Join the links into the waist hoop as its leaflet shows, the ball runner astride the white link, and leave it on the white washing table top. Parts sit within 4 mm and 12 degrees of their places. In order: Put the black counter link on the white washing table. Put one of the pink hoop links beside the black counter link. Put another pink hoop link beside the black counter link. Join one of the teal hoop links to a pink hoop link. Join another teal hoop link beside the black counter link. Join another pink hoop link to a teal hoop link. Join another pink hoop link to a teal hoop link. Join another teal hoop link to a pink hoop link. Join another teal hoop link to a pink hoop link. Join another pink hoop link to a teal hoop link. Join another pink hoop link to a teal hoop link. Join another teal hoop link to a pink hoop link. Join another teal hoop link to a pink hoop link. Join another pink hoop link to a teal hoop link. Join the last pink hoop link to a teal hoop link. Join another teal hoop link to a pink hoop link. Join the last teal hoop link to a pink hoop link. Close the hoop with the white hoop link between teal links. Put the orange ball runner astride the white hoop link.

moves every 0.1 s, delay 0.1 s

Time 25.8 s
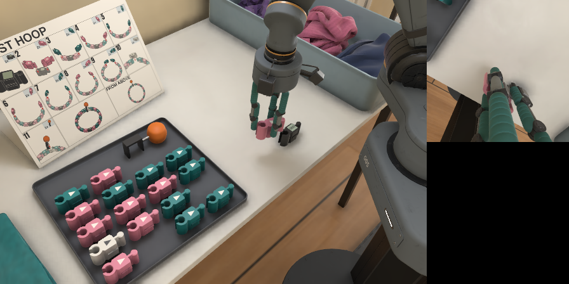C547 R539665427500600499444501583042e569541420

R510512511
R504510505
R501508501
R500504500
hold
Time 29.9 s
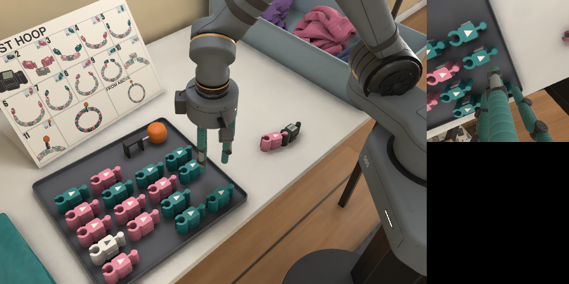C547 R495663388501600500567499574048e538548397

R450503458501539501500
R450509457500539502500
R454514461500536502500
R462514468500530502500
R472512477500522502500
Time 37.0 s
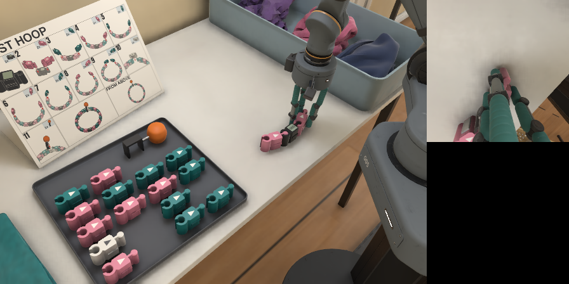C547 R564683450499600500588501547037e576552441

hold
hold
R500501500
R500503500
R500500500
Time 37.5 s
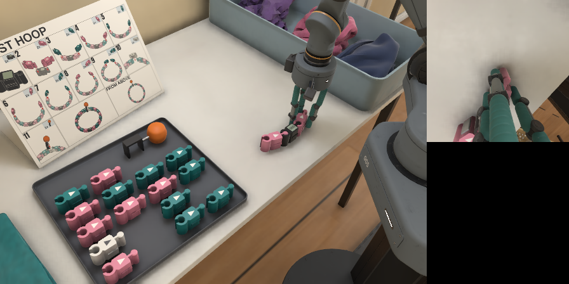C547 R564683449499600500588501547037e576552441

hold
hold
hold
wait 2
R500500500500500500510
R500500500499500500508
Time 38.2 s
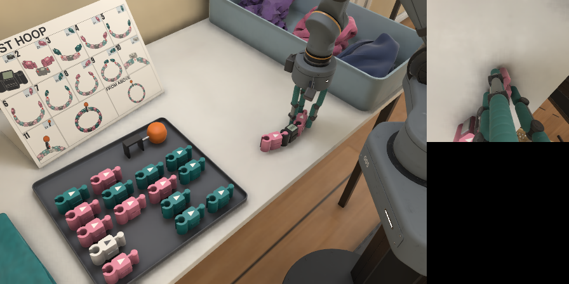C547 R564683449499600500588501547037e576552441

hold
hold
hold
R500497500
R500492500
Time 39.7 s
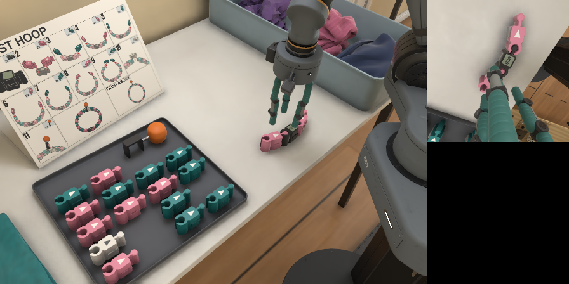C547 R544663427500600500593500537048e575539419

R457500453499507500500
R456500453499506500500
R457500453499506501500
R457500454499507501500
R458500454499507501500
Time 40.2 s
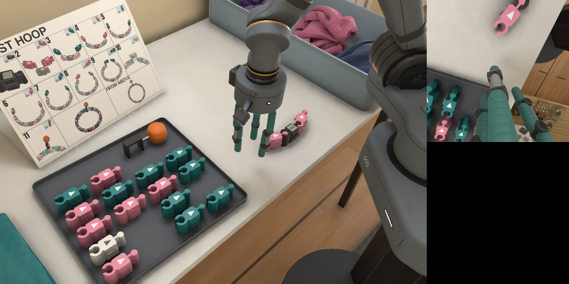C547 R522663401500600500597500525048e557542406

R457500454499506501500
R457504454500506500500
R458511454500506500500
R462514458500506501500
R468513466499505501500
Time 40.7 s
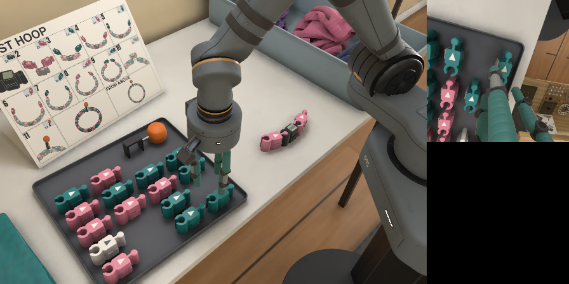C547 R500667376501600500599499513048e538550390

R478511476499503502500
R486511486499502502500
R493510494
R497507499
R499504500
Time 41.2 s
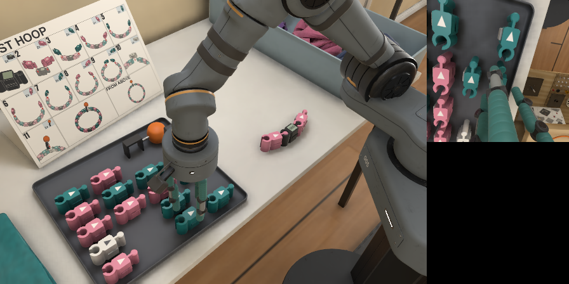C547 R493672369500600499600500510048e531555384

R501502500500500500500
hold
hold
R499501501
R500508501
R500515501500500501500
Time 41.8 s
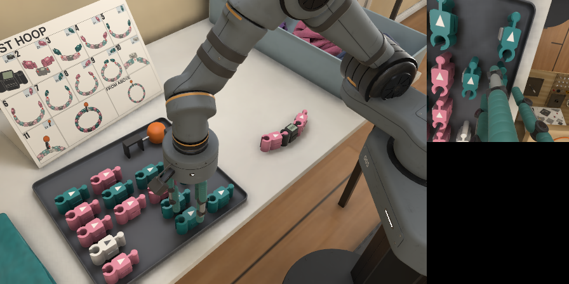C547 R493673369500600499600500510048e530556384

R500518500
R500516500
R500509500
R500503500500499500477
hold
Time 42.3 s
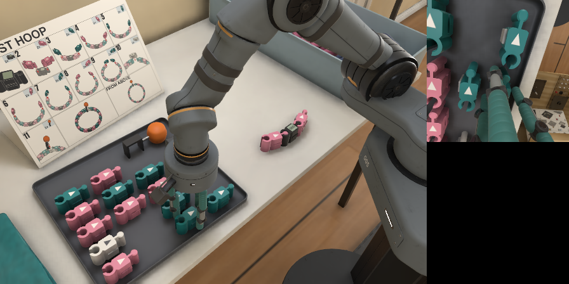C547 R493680369499600499600501510048e527560383

R500500500500500500500
hold
hold
hold
R500498500
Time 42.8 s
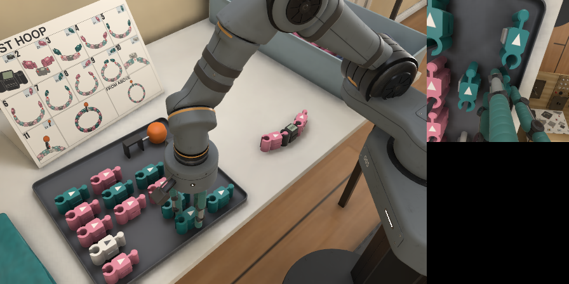C547 R494681369499600499599501510037e527560383

R500492500
R500484500e510492504
R500475500
R501469501
R506471507500498500500
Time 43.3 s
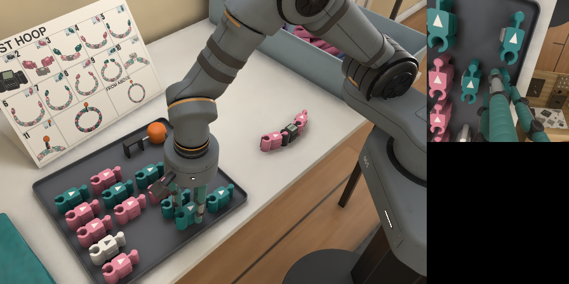C547 R494672369499600499599501510037e532554385

R512476515500497499500
R522480526500494499500
R530484535500492499500
R536487542500490500500
R538490546501489499500
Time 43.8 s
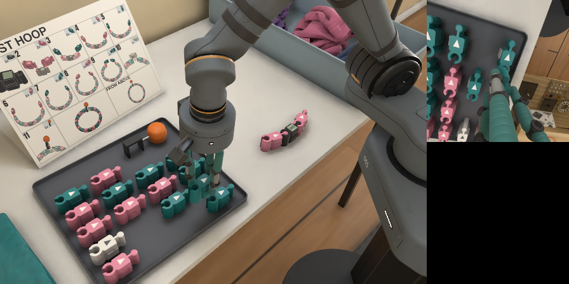C547 R506660384498600499597502523037e547544396

R539495547501489499500
R540499547501489499500
R540501548500489499500
R540500548500489499500
R540500548501489499500
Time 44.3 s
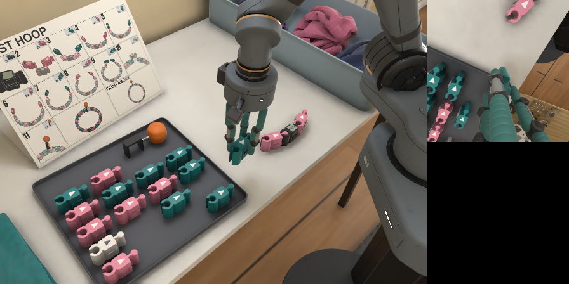C547 R524659408499600499591502540037e565539411

R540501547501489499500
R540501547501489499500
R540501548501489499500
R539501548501489499500
R540503547501489499500
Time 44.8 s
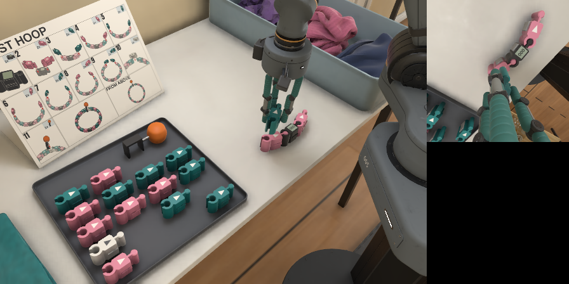C547 R545659434499600499581501558037e580538423

R540508547501489499500
R538513547501489500500
R533514541501491500500
R527513532501492499500e504506523
R517512521501495499500e497504518
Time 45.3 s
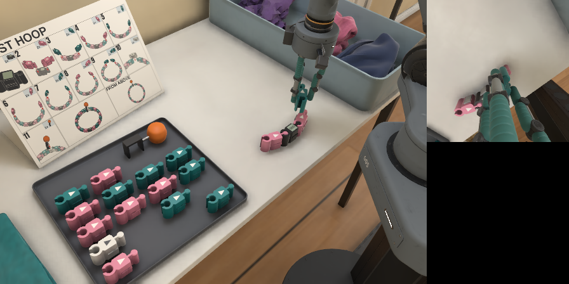C547 R566665459499600499568501573037e588542436

R508512512501497499500e494505514
R503510506
R500507502
R499504500
hold
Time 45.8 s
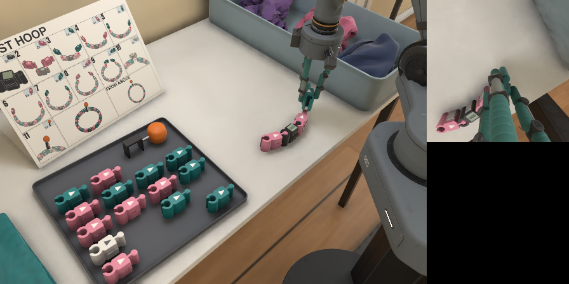C547 R568670463500600500566500575037e586544441

hold
hold
hold
R500501499500500501500
R500503499
R500506500
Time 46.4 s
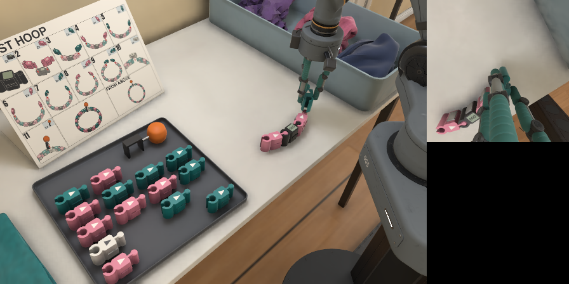C547 R568671462499600500566501575037e586544441

R500508500
R500511500500501500500
R500513500
R500514500
R500513500
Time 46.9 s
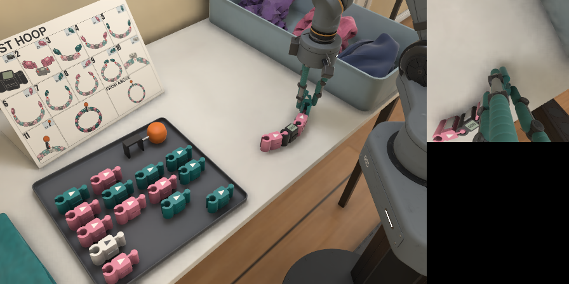C547 R568677462499600500566501575037e582548446

R500512500
R500510500
R500507500
R500504500
R500502500
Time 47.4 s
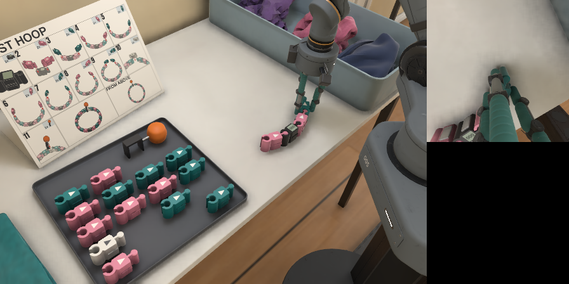C547 R568682462499600500566501575037e580552449

hold
hold
R500500500500500500510
R500500500500500500508
hold
hold
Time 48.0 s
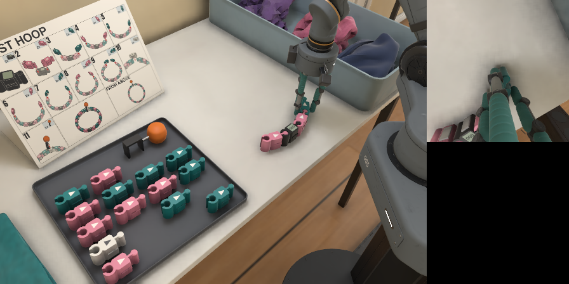C547 R568682462499600499566501575045e580552449

R500498500
R500493500
R500488500
R500483500
R496479497500497500500
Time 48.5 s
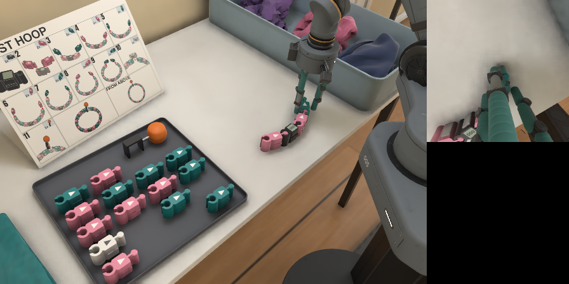C547 R568678462499600500566501575045e582548446

R489476492500493500500
R477476483500487500504
R465478474500480499500
R455483467500475499500
R449489463500471500500
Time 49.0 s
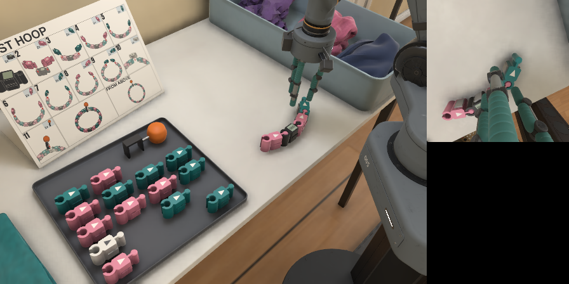C547 R557665454500600500547500588049e579541432

R447494460500469500500
R446497460500469500500
R446500460499469500500
R446500460499469500500
R446500460500470500500
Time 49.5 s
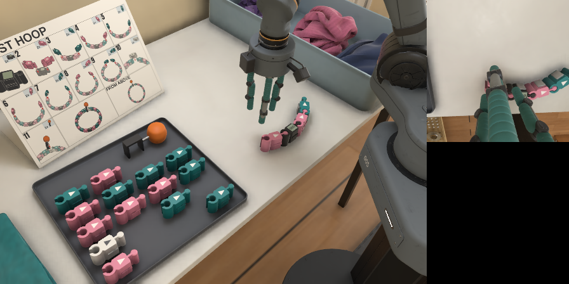C547 R528663432500600500491500600049e560542420

R446500460500470501500
R446504460499469501500
R447510460499469501500
R452514464500472501500
R459513470500477501500e469521483
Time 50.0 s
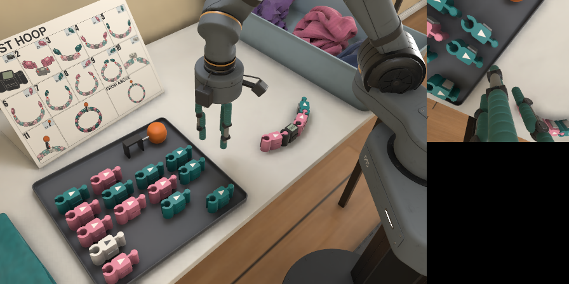C547 R500666410501600500439500579049e538549407

R470512478500483501500e477517487
R483512488500490501500
R491510494500495501500
R496507499
R499504500
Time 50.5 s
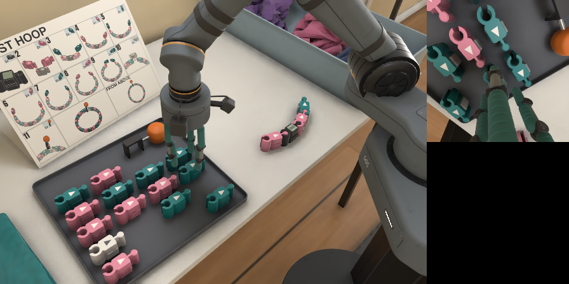C547 R489672400501600501422500563049e529556402

hold
hold
hold
R500510500499500500500
R501518500
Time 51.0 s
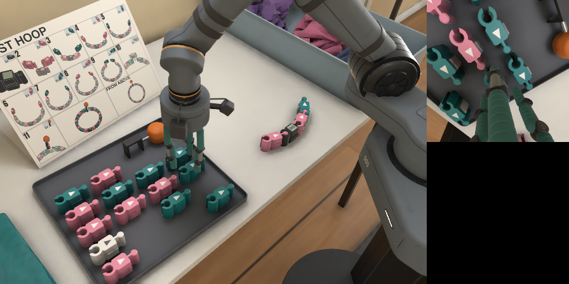C547 R489673400500600500422500563049e529557403

R501521501499500500500
R500518500
R500510500
R500503500500500500481
R500500500
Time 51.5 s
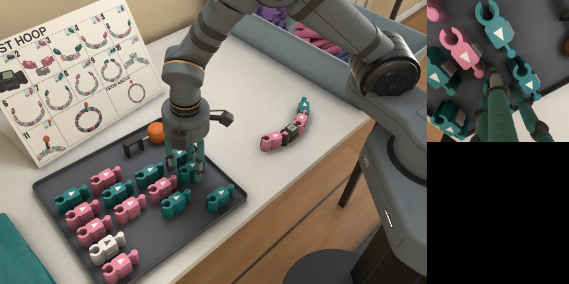C547 R489681401500600499422501563049e525561403

hold
hold
hold
hold
R500499500
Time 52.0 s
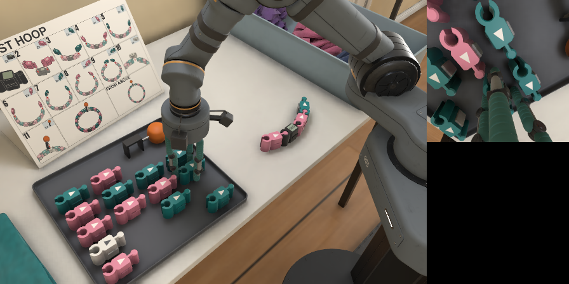C547 R489681401500600499422501563043e525561403

R500492500
R500484500
R500475500
R501469501
R507469505500503500500
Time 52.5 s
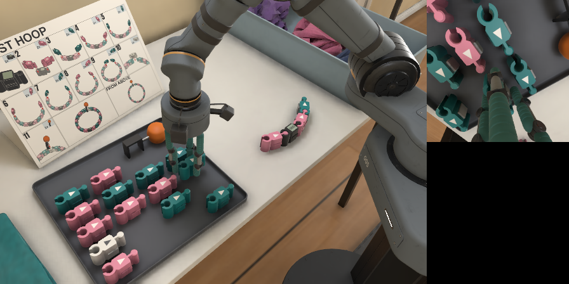C547 R489673401500600499422501563042e530555403

R515474509500507500500
R526479516500512500500
R535483523500516499500
R541491528500519499500
R545498530500521499500
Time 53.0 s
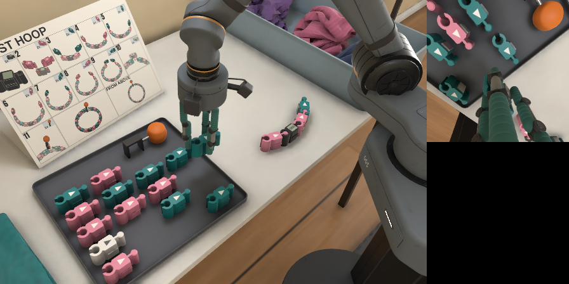C547 R501661409499600499436500577042e546545409

R546504530500521499500
R546508529500521499500
R540512525500518499500
R531514521500514499500
R520515514501510499500e505506511
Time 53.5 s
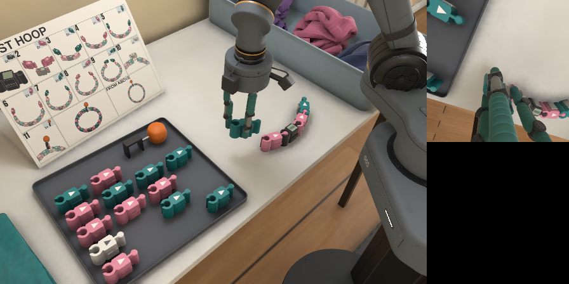C547 R525666426499600499470501595042e557543419

R511514508501506500500
R505510503
R502507500
R500504500
hold
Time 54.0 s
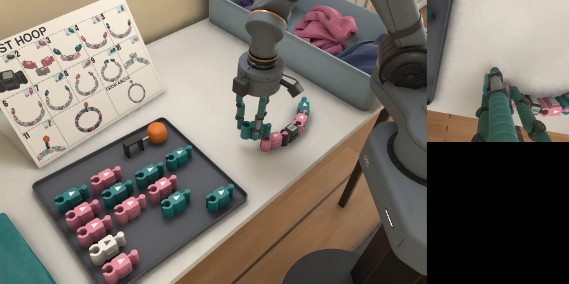C547 R528671428499600500475500597042e556546421

hold
hold
R500500499
R500501499500500499500
R500503499
R500505500
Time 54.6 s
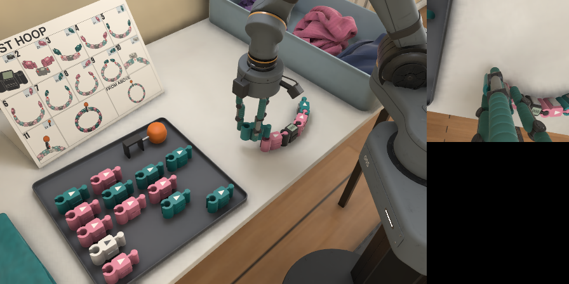C547 R528671427500600500475500597042e555546421

R500508500
R500511500
R500513500
R500514500
R500514500
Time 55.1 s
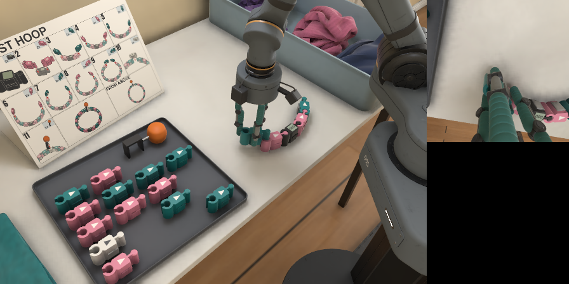C547 R528678427500600500475500597042e551550422

R500512500
R500509500
R500507500
R500504499
hold
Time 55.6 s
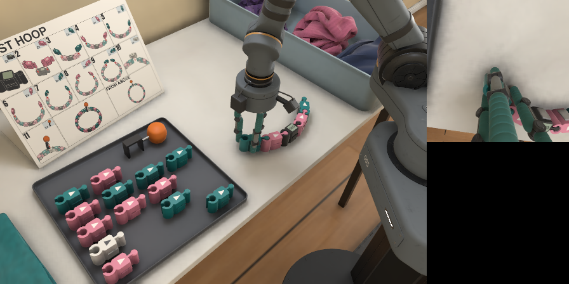C547 R528682428500600500475500597042e548553423

R500501500
hold
hold
R500500500500500500510
R500500500500500500509
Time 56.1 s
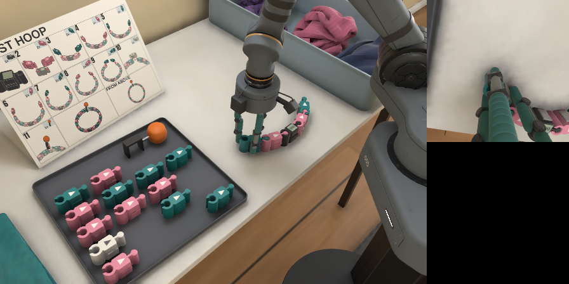C547 R528682427500600500475500597042e548553423

hold
hold
R500498500
R500493500
R500487500
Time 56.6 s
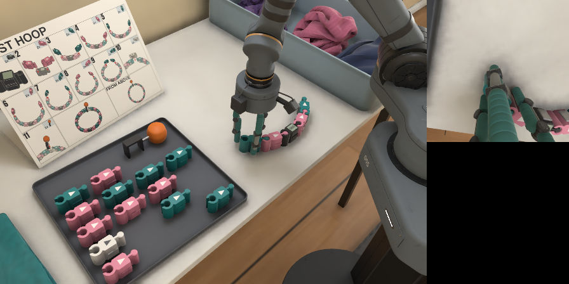C547 R528681427500600500475500597052e549552423

R500481500
R496476497501499500500
R490474493501498499500
R479476485500495499497
R468478477500492500500
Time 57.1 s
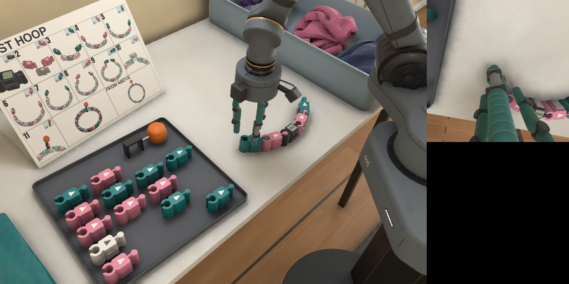C547 R525670425500600501473499596051e554545418

R459483471500490500500
R454489466500489499500
R451495464500488499500
R450498464500487500500
R451499464500488501500
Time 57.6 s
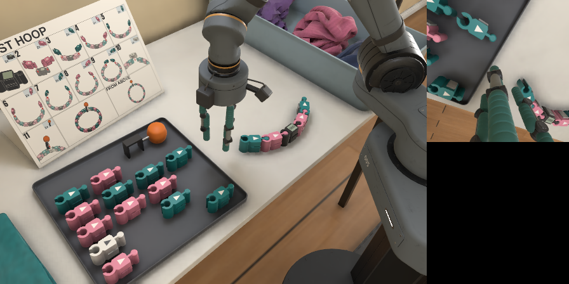C547 R503663408501600501454500589048e540547406

R451500464500488501500
R451500464500488501500
R451500464500488501500
R451504465500488501500
R451510465500487501500
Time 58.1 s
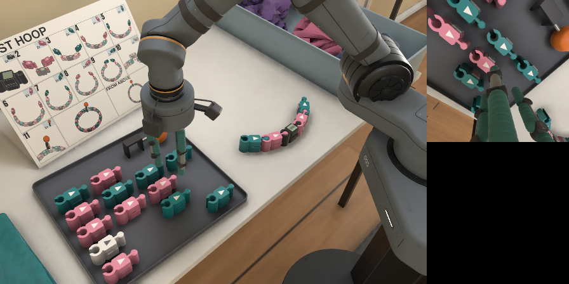C547 R474664386501600501434500575048e522557392

R455514467500488501500
R463514472500491501500
R474512481500494502500
R483511489500496502500
R491510495
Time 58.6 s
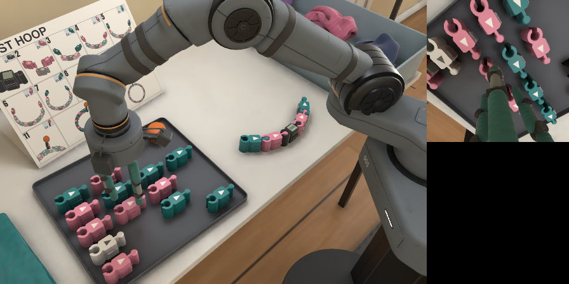C547 R458670373501600501423500564049e508569381

R496508498499499501500
R499505500
hold
hold
hold
